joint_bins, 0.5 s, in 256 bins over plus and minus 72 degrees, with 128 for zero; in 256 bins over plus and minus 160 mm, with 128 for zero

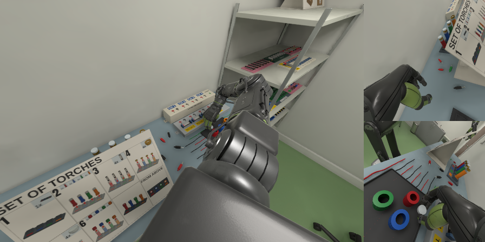R joints 19 88 -68 46 -25 83 40, 200 -643 33, -1 1 -100, 25 97 1, 18, tips 15 30 124, 24 65 125, 6 62 125, -10 40 62, -21 39 56. L joints 97 49 -97 84 113 -56 -31, 557 193 232, 0 0 -100, -50 87 0, 13, tips 15 -27 124, 15 -66 125, 7 -44 74, -10 -40 66, -21 -39 60. Torso joints 470. Base. Head -59 44. Camera 65 -73 622, 37 -62 -70, -86 -51 0

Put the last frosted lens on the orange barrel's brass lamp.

128 131 128 131 128 128 129 13 128 123 129 128 132 129 128 129 130 127 129 126 127 128 126 128 128 128 128 128 128 128 33 128 128 128 128 128 128 128 128 128 128 128 128 128 128 128 128 128 128 128 128 128
